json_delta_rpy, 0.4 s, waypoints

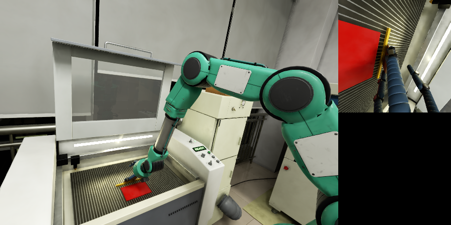R 870 127 68, 74 6 -67, 31 85 42, 85. Camera 61 487 710, 79 -57 -23, -55 -82 13

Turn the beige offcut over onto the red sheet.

{"arm": {"position": {"x": -17.1, "y": 1.3, "z": -24.6}, "rotation": {"roll": -3.1, "pitch": 19.6, "yaw": 1.9}, "grip": 0.62}}
